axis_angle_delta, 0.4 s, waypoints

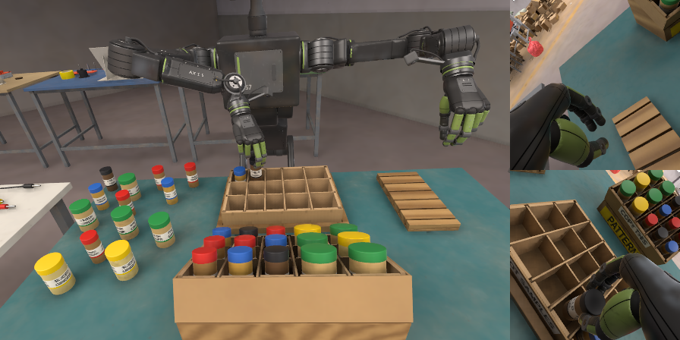R 386 -13 910, 0 -1 -100, 91 42 -1, 29, tips 16 24 124, 24 68 125, 7 69 125, -10 43 56, -22 42 51. L 481 457 1004, 0 -1 -100, -100 0 0, 15, tips 15 -32 124, 24 -62 126, 7 -62 125, -10 -41 66, -21 -39 59. Base. Camera 1116 46 1317, -85 -7 -51, -4 100 -7

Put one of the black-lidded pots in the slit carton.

right position: -0.1 0.1 -3.3; rotation: 0.36 -0.81 -0.46 0.1; gripper: 1.5; thumb: 0.0 1.1 -0.3; index: -0.1 -0.7 -0.1; middle: 0.0 -0.5 -0.1; ring: 0.0 0.0 0.0; little: 0.1 0.0 0.0
left position: 0.0 0.0 0.0; gripper: 1.5; thumb: 0.0 0.0 0.0; index: 0.0 -0.1 0.0; middle: 0.1 0.0 -0.1; ring: 0.0 0.0 -0.1; little: 0.1 0.0 0.0
base: 0.0 0.0 0.0
